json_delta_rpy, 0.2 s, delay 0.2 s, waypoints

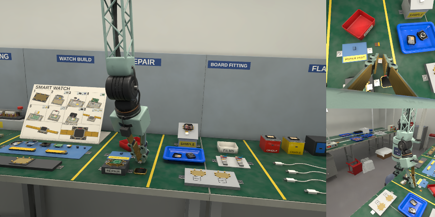R 583 447 29, 11 42 -90, 97 -25 0, 16. Base. Camera 749 -427 432, -9 97 -22, 99 10 4

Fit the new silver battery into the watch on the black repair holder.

{"arm": {"position": {"x": -6.6, "y": -7.2, "z": 30.2}, "rotation": {"roll": 0.0, "pitch": 0.2, "yaw": -11.0}, "grip": 0.06}, "base": {"forward": 0.5, "left": 0.0, "turn_left": 0.0}}
